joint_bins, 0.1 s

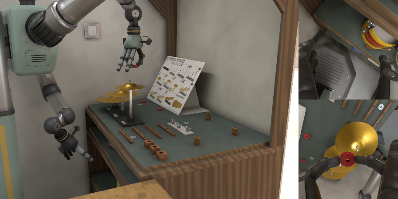R joints 136 43 -122 123 -73 28 -39, 444 -220 1083, 1 0 -100, -91 -41 -1, 26, tips 0 -25 129, 23 89 140, 0 19 130, -23 89 140. L joints 16 -4 -95 82 -69 -107 -84, 207 -81 650, 53 15 -83, 37 -93 6, 126, tips 0 76 145, 23 -74 147, 0 -74 147, -23 -74 147. Torso joints 741. Base. Camera -213 -1358 1254, 53 82 -24, 84 -54 -1

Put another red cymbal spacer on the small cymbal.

130 130 128 133 129 128 135 23 128 128 128 128 128 128 128 128 128 128 128 128 128 128 128 128 128 128 128 255 128 128 128 128 128 128 128 128 128 128 128 128 128 128 128 128
